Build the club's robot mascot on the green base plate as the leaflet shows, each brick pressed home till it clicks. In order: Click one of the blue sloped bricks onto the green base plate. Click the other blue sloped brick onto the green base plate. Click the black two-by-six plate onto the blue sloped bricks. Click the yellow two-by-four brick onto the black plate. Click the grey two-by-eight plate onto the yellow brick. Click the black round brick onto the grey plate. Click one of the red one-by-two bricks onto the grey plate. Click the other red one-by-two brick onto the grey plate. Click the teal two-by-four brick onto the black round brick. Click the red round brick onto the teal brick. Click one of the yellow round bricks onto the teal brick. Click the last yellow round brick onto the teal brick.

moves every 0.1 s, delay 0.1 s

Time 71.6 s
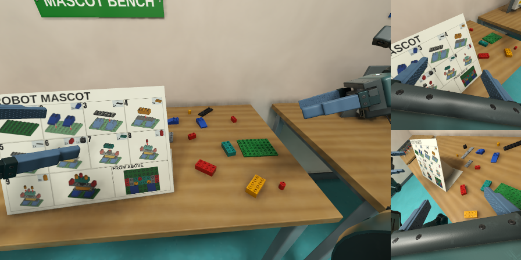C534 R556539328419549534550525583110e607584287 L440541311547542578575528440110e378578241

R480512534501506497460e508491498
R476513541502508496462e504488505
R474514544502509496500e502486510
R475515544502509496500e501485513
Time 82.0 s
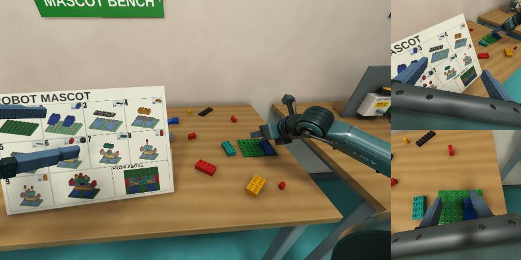C534 R557586371478566571595500530058e621565279 L440541311547542578575528440110e378578241

R472495496498482500500
R473497496498482499500
R474496496499483499500
R476496496499485500500
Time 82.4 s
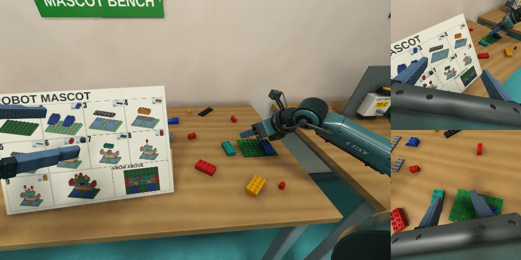C534 R546584370461569561584500554058e619566284 L440541311547542578575528440110e378578241

R481496497499488500500
R487497498499491499500
R493498499
R498499499500499500500
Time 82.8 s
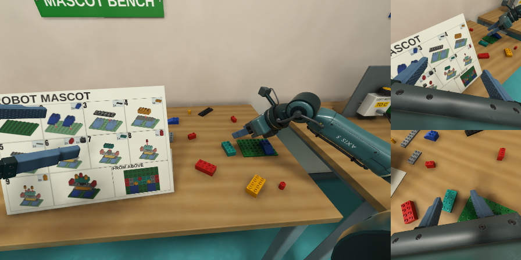C534 R539582369452570553574500567058e615569288 L440541311547542578575528440110e377578241

hold
hold
hold
B503496505
B509489515
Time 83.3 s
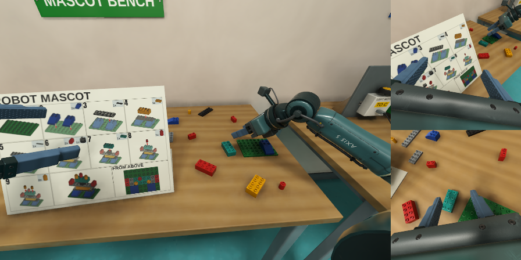C534 R538582369452570553574500567058e615569289 L440541311547542578575528440110e377578241

B516481525
B522475533
B525471538
B527469541
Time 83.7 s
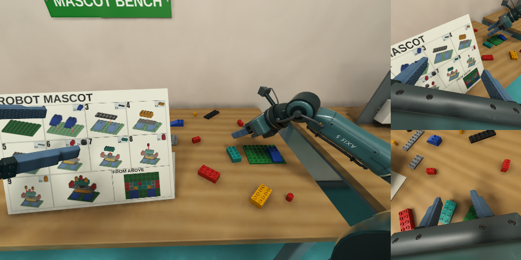C534 R538582369452570553574500567058e615569289 L440541311547542578575528440110e378578241

B527470540
B524472537
B520477531
B514484522
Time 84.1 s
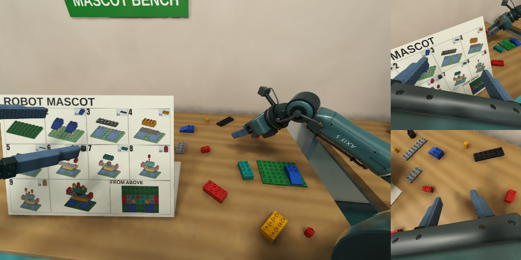C534 R538583369452570553574500567058e615569288 L440541311547542578575528440110e377578241

B507492512
hold
hold
hold
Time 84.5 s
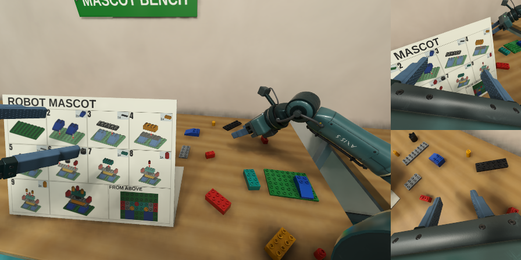C534 R538582369452570553574500567058e614569289 L440541311547542578575528440110e377578241

hold
hold
R491501506500495500500
R482502513499490500500
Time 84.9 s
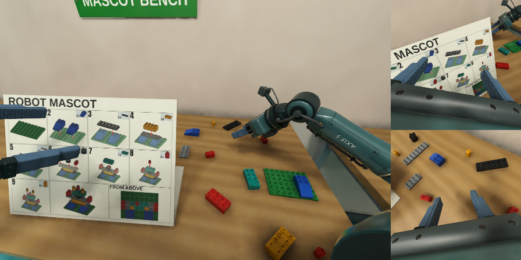C534 R538582369452570553574500568058e615569289 L440541311547542578575528440110e377578241

R473501519499486499500
R468500522499483499500
R465499524499482499500
R466499524499482499500
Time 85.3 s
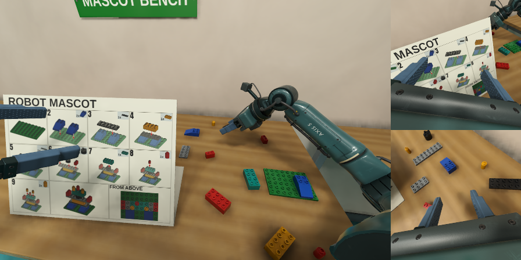C534 R526583378442571540557500582058e603575300 L440541311547542578575528440110e377578241

R467500523500482498500
R467503522500482498500
R469508520500483499500
R473512517500484499500
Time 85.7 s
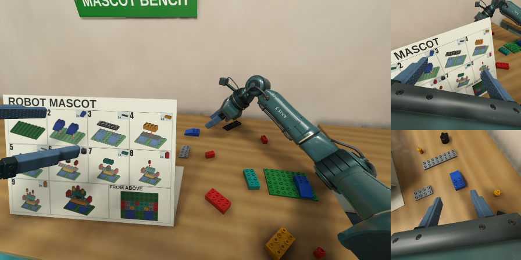C534 R512584388436573522533500594058e585573314 L440541311547542578575528440110e378578241

R479513512500487499500
R485511507500491499500
R493507504
hold
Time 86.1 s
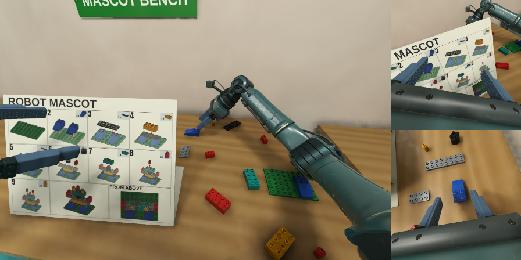C534 R503589392434574510516500599058e571570321 L440541311547542578575528440110e378578241

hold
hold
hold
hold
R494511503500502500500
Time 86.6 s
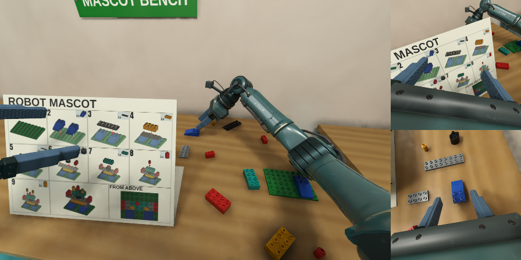C534 R504589392434574511516500599058e570570321 L440541311547542578575528440110e377578241

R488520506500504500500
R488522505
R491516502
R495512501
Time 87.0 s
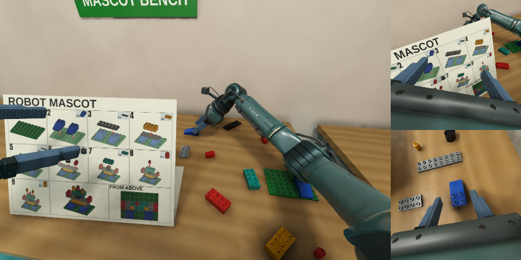C534 R500596394435574513520500598058e568572321 L440541311547542578575528440110e378578241

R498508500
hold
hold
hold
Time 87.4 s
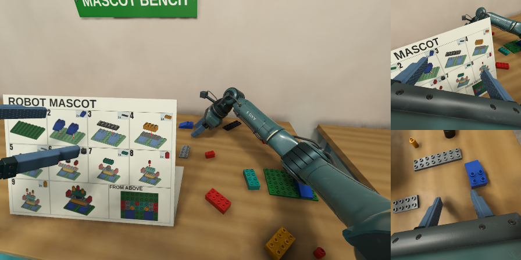C534 R499599394435574513520500598058e567573321 L440541311547542578575528440110e377578241

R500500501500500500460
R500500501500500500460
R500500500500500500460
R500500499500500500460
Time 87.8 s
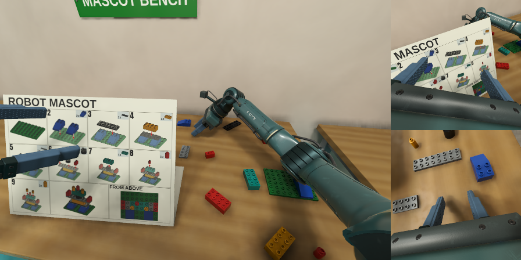C534 R499599395435574513520500598042e566573321 L440541311547542578575528440110e378578241

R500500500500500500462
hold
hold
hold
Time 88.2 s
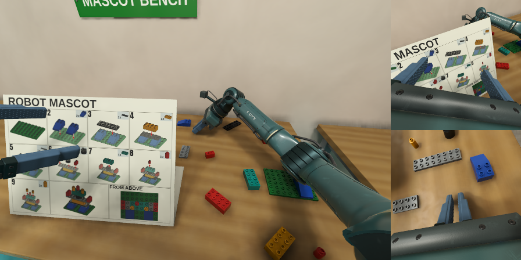C534 R499599395435574513520500598006e567573321 L440541311547542578575528440110e378578241

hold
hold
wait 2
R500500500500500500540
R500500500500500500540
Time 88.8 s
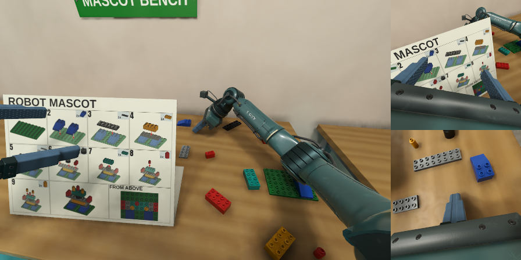C534 R499599395435574513520500598000e566573321 L440541311547542578575528440110e378578241

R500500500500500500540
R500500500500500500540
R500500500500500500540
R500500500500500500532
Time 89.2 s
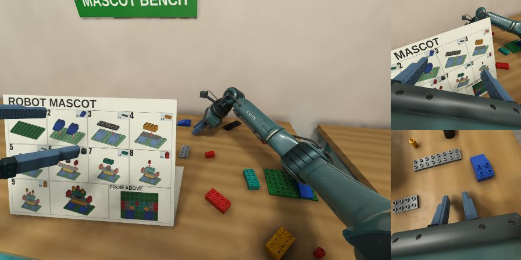C534 R499599395435574513520500598031e566573321 L440541311547542578575528440110e378578241

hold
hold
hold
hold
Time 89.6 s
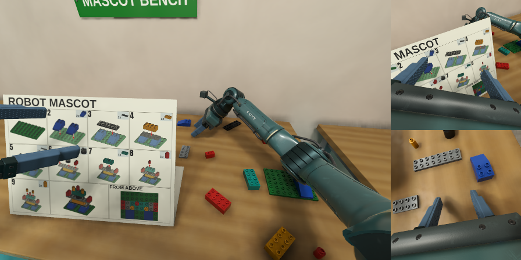C534 R499599395435574513520500598058e566573321 L440541311547542578575528440110e377578241

R500496500
R500488500
R506480499
R516475497
R518479497
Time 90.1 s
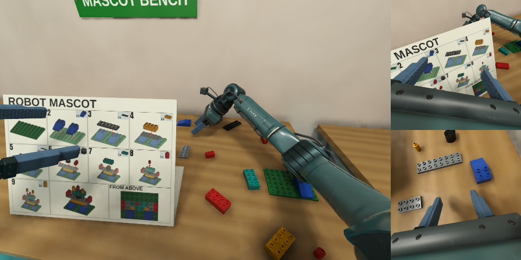C534 R500594394435574513520500598058e567571321 L440541311547542578575528440110e378578241

R509490498
hold
hold
R500500500
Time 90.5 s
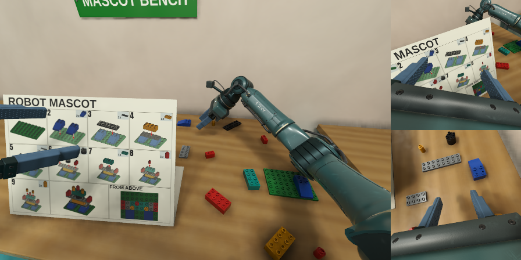C534 R504589393435574513520500598058e571570321 L440541311547542578575528440110e378578241

R506499501500501500500
R517497502500503500500
R530496503500505500500
R540494504500506500500e522501492
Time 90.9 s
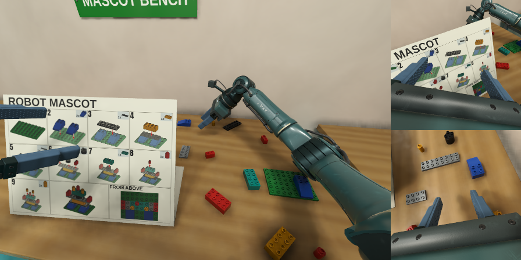C534 R507588394435574515522500598058e573570320 L440541311547542578575528440110e378578241

R545493505500506500500
R546493505500507500500
R545493505500507500500
R542493504500506500500
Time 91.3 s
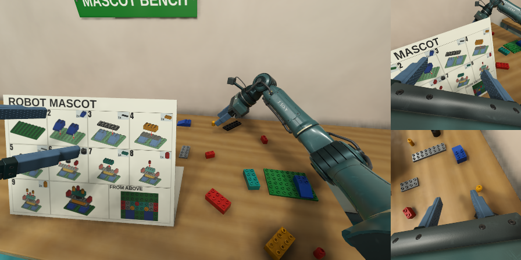C534 R526586396436574521531500595058e583569317 L440541311547542578575528440110e378578241

R536495504500505500500
R527496504500504500500
R517497502499503500500
R507498501
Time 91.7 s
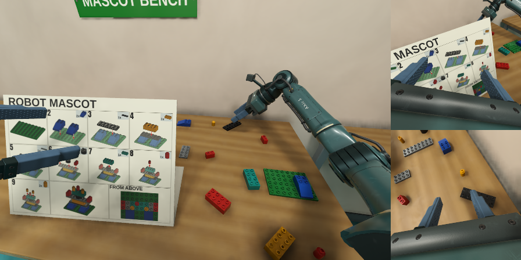C534 R541583397438574526538500592058e591567314 L440541311547542578575528440110e377578241

hold
hold
hold
B500500504
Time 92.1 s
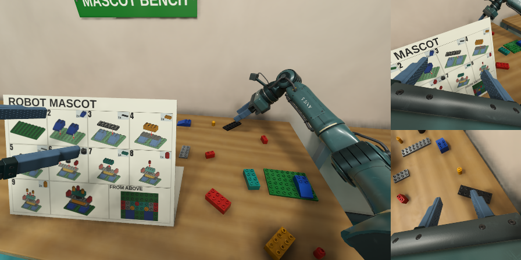C534 R543583397438574526539500592058e591567313 L440541311547542578575528440110e378578241

R500500500 B499501515
B498502530
B496503545
B496503557
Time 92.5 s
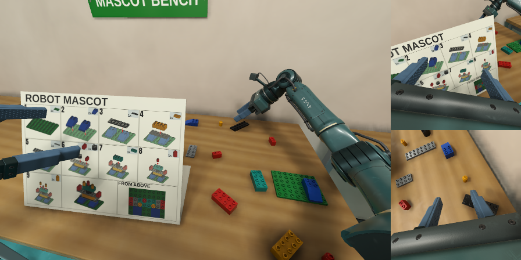C534 R543583397438574526539500592058e593567312 L440541311547542578575528440110e378578243

B495503565
B495504570
B495504571
B495504568
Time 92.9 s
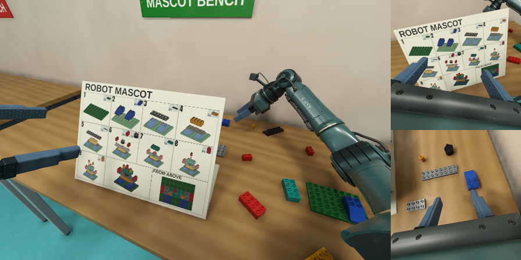C534 R543583397438574526539500592058e594567311 L440541311547542578575528440110e378578245

B496503560
B497502549
B497502535
B498501520
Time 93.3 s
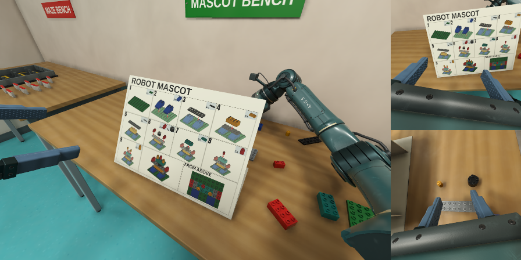C534 R543583397439575526539500592058e592567312 L440541311547542578575528440110e378578243

hold
hold
hold
hold
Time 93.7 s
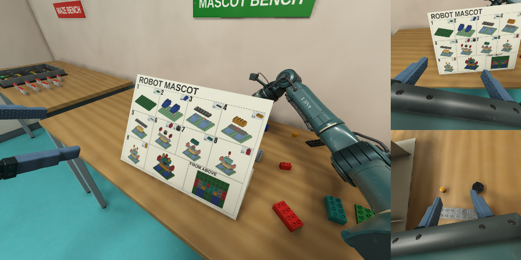C534 R543583397439574526539500592058e591567313 L440541311547542578575528440110e377578241

hold
hold
R511501501500502500500
R524502503500503500500
R536501504500505500500
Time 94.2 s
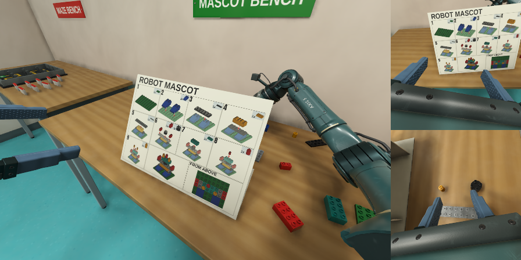C534 R546583398439575527541500591058e592567313 L440541311547542578575528440110e378578241

R542500504500506500500
R546500505500506500500
R546502505500506500500
R542505505501506500500
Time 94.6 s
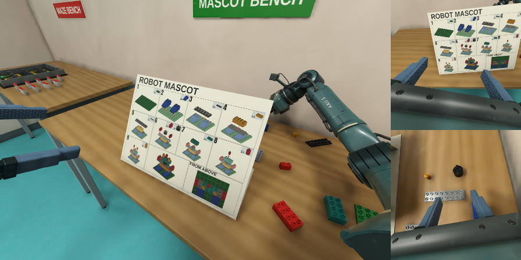C534 R565583399441574532548500587058e597564310 L440541311547542578575528440110e378578241

R537509506501506500500
R527513506500505500500
R516513505500504500500
R506509503
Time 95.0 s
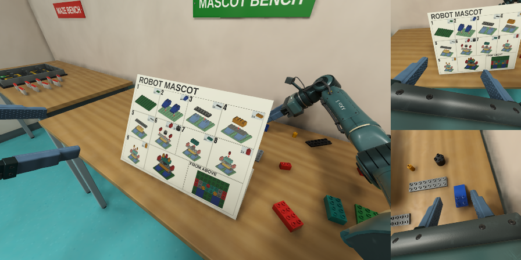C534 R579588402444574537555500583058e600563308 L440541311547542578575528440110e377578241

hold
hold
R500500500
R500502501
R497511503
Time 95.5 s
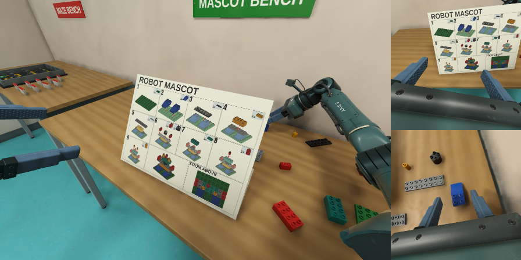C534 R580589402444574538556500583058e600563308 L440541311547542578575528440110e378578241

R493520506500501500500
R493521506
R495517504
R498511502
